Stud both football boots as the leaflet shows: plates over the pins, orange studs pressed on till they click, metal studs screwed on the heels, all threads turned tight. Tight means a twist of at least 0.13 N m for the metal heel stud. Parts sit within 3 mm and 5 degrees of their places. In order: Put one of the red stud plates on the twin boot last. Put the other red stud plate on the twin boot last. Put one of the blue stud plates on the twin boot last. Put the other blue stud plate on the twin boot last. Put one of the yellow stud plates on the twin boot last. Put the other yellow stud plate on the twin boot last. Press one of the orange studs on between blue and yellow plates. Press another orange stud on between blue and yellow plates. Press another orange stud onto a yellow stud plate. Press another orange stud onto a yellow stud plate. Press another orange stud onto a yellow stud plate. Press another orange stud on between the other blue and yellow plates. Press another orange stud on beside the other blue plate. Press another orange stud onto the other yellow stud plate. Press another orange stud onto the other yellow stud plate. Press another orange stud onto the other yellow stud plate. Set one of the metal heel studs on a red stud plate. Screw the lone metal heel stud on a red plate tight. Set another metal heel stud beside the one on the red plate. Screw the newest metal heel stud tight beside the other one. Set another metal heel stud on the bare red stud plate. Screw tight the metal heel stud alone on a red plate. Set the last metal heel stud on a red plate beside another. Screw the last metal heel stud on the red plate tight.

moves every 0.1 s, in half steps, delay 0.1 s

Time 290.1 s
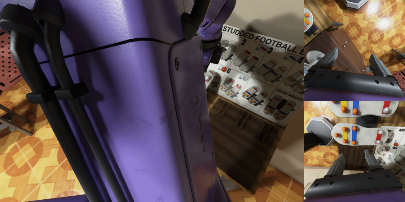C556 R526601338500600500545500589060e494496278 L403568359500600500401500489094e383507279

R500500500
hold
hold
hold
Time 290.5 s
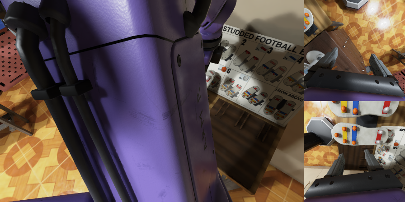C556 R526601338500600500545500589060e494496278 L404568360500600500401500489094e383507279

hold
hold
hold
hold
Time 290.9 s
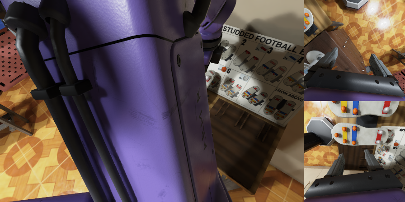C556 R526601338500600500545500589060e494496278 L404568360500600500401500489094e383507279

hold
hold
hold
hold
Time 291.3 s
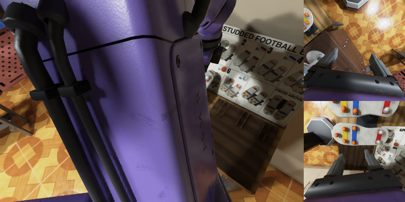C556 R526601338500600500545500589060e494496278 L404568360500600500401500489094e383507279

done
